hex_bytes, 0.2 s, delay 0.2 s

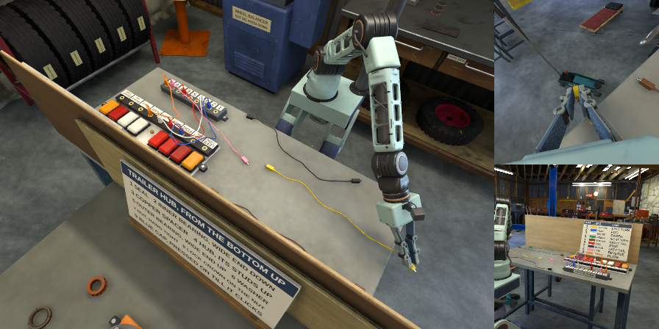R 473 787 258, 31 69 -65, -90 0 -44, 11. Base. Camera 836, 2 81 59, 100 -3 0

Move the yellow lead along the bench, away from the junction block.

75A94D75A800800800FFF800800800
